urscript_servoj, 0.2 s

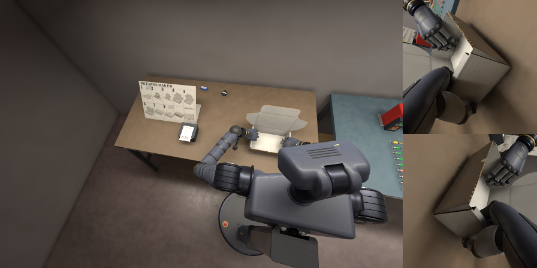R joints 2 18 -19 106 42 -63 -75, 466 -114 872, 45 -5 -89, 8 100 -1, 6, tips 15 38 124, 21 58 124, 4 59 125, -12 59 121, -27 60 109. L joints 11 29 -28 100 57 -58 -79, 487 124 874, 45 -2 -89, 6 100 0, 5, tips 15 -39 123, 21 -59 124, 4 -59 123, -12 -58 122, -27 -59 110. Torso joints 829. Base. Camera -95 220 2022, 42 19 -89, 23 -97 -10
servoj([0.0278, 0.3223, -0.3278, 1.8476, 0.7372, -1.1067, -1.3156]) # right
rq_move(240) # right
set_thumb([0.015, 0.038, 0.124]) # right
set_index([0.021, 0.058, 0.124]) # right
set_middle([0.004, 0.059, 0.125]) # right
set_ring([-0.012, 0.059, 0.121]) # right
set_little([-0.027, 0.060, 0.109]) # right
servoj([0.1919, 0.5042, -0.4954, 1.7421, 0.9917, -1.0196, -1.3808]) # left
rq_move(241) # left
set_thumb([0.015, -0.039, 0.123]) # left
set_index([0.021, -0.059, 0.124]) # left
set_middle([0.004, -0.059, 0.123]) # left
set_ring([-0.012, -0.058, 0.122]) # left
set_little([-0.027, -0.059, 0.110]) # left
set_torso([0.829])
set_base([0.000, 0.000, 0.0000])

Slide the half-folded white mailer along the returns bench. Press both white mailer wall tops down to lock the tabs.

servoj([0.0239, 0.3208, -0.3269, 1.8542, 0.7365, -1.1006, -1.3151]) # right
rq_move(255) # right
set_thumb([0.016, 0.051, 0.119]) # right
set_index([0.021, 0.057, 0.123]) # right
set_middle([0.004, 0.054, 0.123]) # right
set_ring([-0.011, 0.056, 0.119]) # right
set_little([-0.027, 0.059, 0.109]) # right
servoj([0.1893, 0.5039, -0.4962, 1.7467, 0.9912, -1.0202, -1.3774]) # left
rq_move(255) # left
set_thumb([0.014, -0.050, 0.119]) # left
set_index([0.021, -0.056, 0.123]) # left
set_middle([0.005, -0.054, 0.121]) # left
set_ring([-0.012, -0.057, 0.121]) # left
set_base([0.054, 0.000, 0.0015])
